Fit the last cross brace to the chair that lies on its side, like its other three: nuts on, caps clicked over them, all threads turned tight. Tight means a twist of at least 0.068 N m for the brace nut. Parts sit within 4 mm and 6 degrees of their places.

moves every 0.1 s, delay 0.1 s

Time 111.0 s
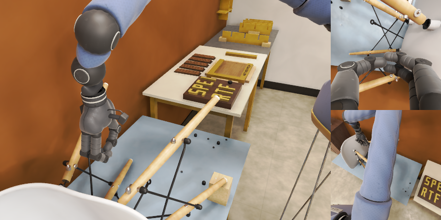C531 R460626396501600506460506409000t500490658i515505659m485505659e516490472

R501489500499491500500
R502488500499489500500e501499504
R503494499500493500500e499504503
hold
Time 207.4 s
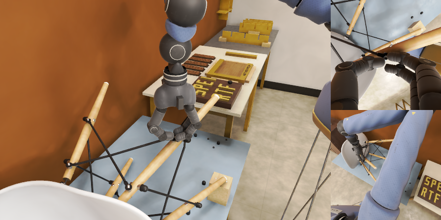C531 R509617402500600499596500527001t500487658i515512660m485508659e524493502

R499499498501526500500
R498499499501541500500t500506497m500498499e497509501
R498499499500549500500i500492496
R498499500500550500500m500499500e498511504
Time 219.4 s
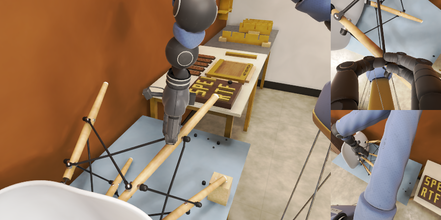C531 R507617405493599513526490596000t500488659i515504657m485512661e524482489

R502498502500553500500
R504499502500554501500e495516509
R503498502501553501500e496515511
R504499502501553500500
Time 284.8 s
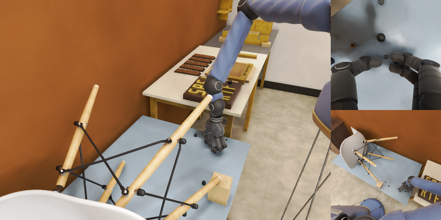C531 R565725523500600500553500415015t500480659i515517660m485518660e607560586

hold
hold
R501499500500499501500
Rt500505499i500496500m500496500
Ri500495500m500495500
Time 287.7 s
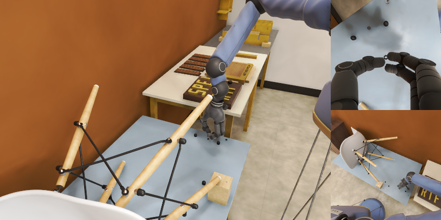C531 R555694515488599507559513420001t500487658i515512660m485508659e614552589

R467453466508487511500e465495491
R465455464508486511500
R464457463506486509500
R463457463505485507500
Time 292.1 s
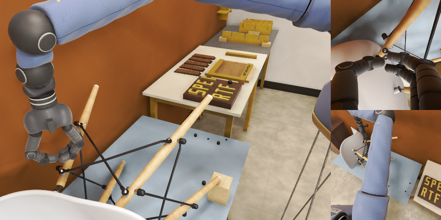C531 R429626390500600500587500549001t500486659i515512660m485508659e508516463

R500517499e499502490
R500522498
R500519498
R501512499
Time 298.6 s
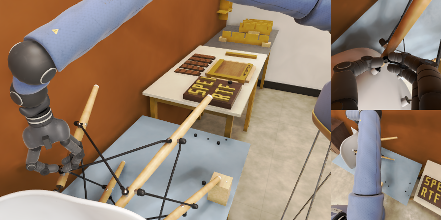C531 R427636391502600509582493557009t500483659i515514660m485514660e510506444

R500498500502443501500e508477485
R500498499502444501500
R500497497501445501500
R500498497501445501500e505486500
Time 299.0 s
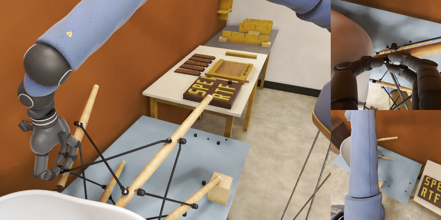C531 R427636391493599510514491599009t500483659i515514660m485514660e514495439

R500498497500446501500e503491509
R501499497500446502500e501495515
R501498497500462502500
R502498498500483501500
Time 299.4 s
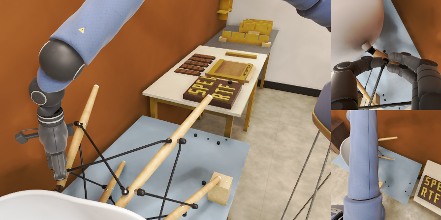C531 R426636390486599504447489584009t500483659i515514660m485514660e516489443

hold
hold
R501498498499496500500t500502500i500498500m500498500e495510508
R501498499499492500500t500505500i500495500m500495500e495510509
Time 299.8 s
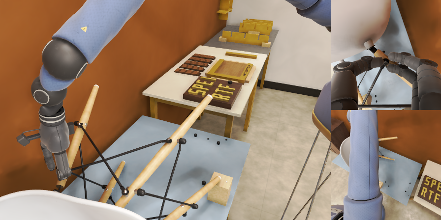C531 R426636390485599502442490581008t500484659i515514660m485514660e516490445

R501499500t500505500i500495500
R501499499500504500500t500505500i500495500m500495500
R501499500500525500500t500501499i500499499m500499499
R500499501501545500500t500503497i500498498m500496497
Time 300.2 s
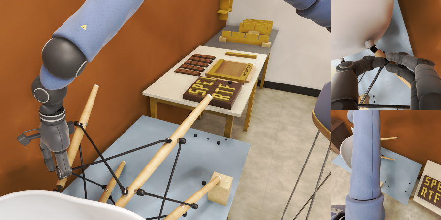C531 R426636390486599503450490586001t500487660i515509660m485512661e515492446

R499499502501555500500t500505495i500497497m500494495
R500499502501558500500t500507495m500494496
R501499503501557500500t500507496i500497498m500492496
R501499503501557500500i500498499
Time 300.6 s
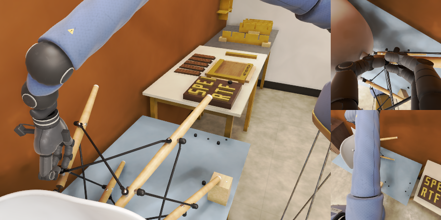C531 R426636391493599512528490595000t500487658i515506657m485512660e511502444

R502499503501557500500
R503499502500557500500i500499500m500491496
R503499502500557500500
R504499502501557499500
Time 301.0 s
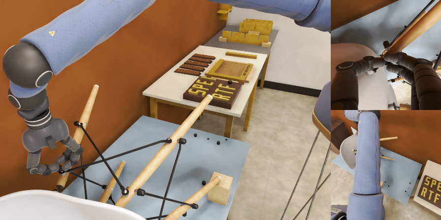C531 R427636393505599513590490543000t500487659i515505657m485512661e508514443

R504499501501557499500e495528493
R505499500501557500500
R505499499501556500500
R505499499500553499500
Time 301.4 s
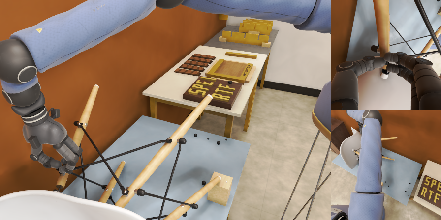C531 R428636393513599506592490463000t500488659i515505657m485512661e506523447

R504499498500550499500i500499500m500490494
R504499497500548500500
R504499497501548500500
R503499496500547500500e499517521
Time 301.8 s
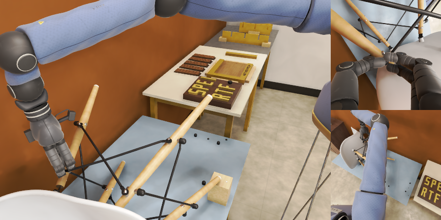C531 R429636392514599496546490412000t500488658i515504657m485512661e506530458

R503499496500546500500e500516522
R502499496500545500500e501515524
R502499496500546500500e501518523
R501499495499546500500e502517522
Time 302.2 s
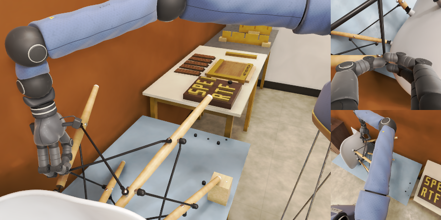C531 R430636391508599488481490402000t500487659i515504657m485512661e506535469

R501499495499546499500
R501499496500544499500t500506497m500492495
R500499496500530500500t500502499m500497498e500508508
R501499497500513500500t500499500i500501500m500501500e499501502
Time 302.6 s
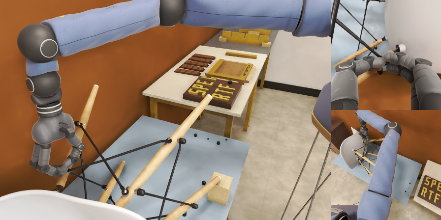C531 R429636390500599485430490429000t500487658i515504657m485512661e507540477

R502499498500503500500t500498500i500502500m500502500
Rt500497500i500504500m500504500
Rt500497500i500505500m500504500
R501498500i500507502m500502500
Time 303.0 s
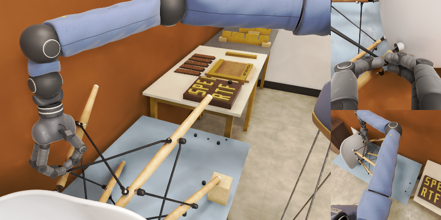C531 R429636389500599485428490431005t500484659i515507657m485515661e507540477

Ri500507503
Rm500499499
R502498499500492500500t500501500e499493493
R502499500500474500500
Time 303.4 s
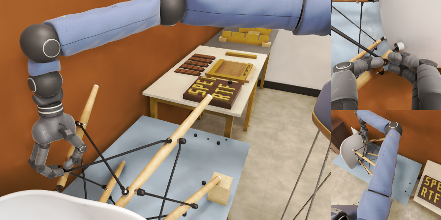C531 R429636390501599485431490428009t500483659i515514660m485515660e507538477

R502498502500459501500e498483480
R501498502500454500500i500501500
R501498502500453500500
R501498501500453500500
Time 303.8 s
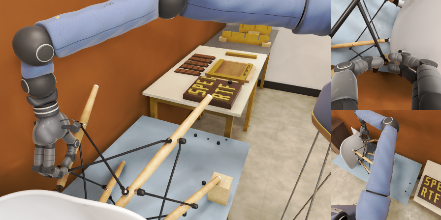C531 R430637391510599489496489401008t500484659i515514660m485515660e506531468

R501498502500453501500
R501498502500453501500e499485464
R500499502500452500500
R499498501501452500500
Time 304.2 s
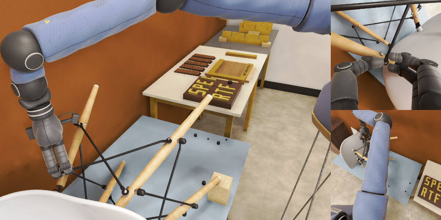C531 R429636392515599496553488416008t500484659i515515660m485515660e506524456

R499499500501451501500
R499498500500449501500
R499498501500446501500
R499499500500443501500
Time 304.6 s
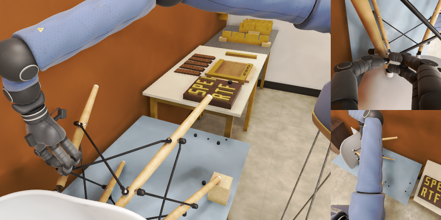C531 R428636393513599506596489474008t500484659i515515660m485515660e507518444

R498498499500442501500e506479476
R499498498501442500500
R499498497500442501500
R499498497500441501500
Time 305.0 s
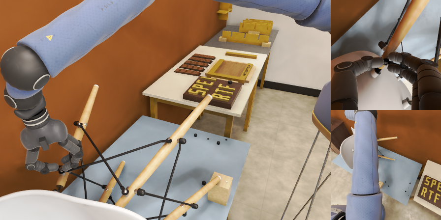C531 R426636392503599514583489555008t500484659i515515660m485515660e510507438

R500498498500442501500
R501498496499441500500
R502499495499443500500
R502499496499445501500e505483506
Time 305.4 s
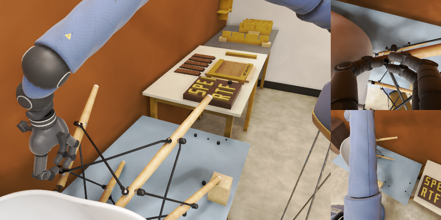C531 R426636391492599512514489598008t500484659i515515660m485515660e514495438

R502498496499449501500t500505500i500495500m500495500e502490513
R502498498499465500500e498501516
R501498498499482500500t500505500m500495500e496508514
Rt500499499i500495500m500500499
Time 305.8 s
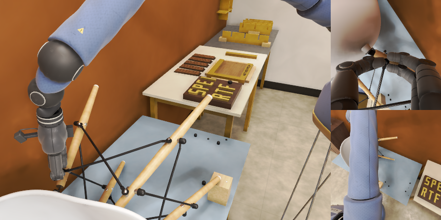C531 R426636390487599505462490592002t500487660i515510660m485512661e515492444

R501499500500506500500t500502498i500499500m500498499e498506497
R501499501500528500500t500504496i500498498m500496497
R500498501501547500500t500507496i500497497m500494497
R500499502501556500500t500507496
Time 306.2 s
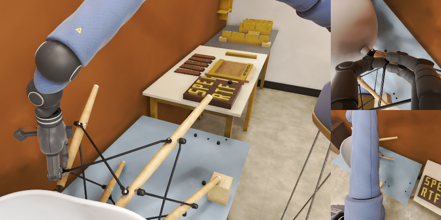C531 R426636391489599509495490599000t500487658i515507658m485512660e513496443

R501499503501559500500t500507496m500493496
R502499503501559500500t500507496m500492496
R503499503501559500500i500499500
R503499503501558500500
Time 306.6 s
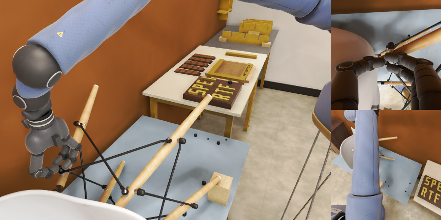C531 R426636392500599514572490569000t500488659i515505657m485513661e510508441

R504499502501558500500t500507496m500491496
R505499502500558499500
R505500501500557499500e495527502
R505500500501556500500e495526504
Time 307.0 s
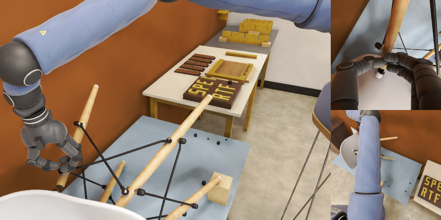C531 R428636393511599509599489492000t500488659i515505657m485513661e507518444

R505499499501553500500e496523511
R505500498500552499500
R505500498500549499500
R504500497500548500500
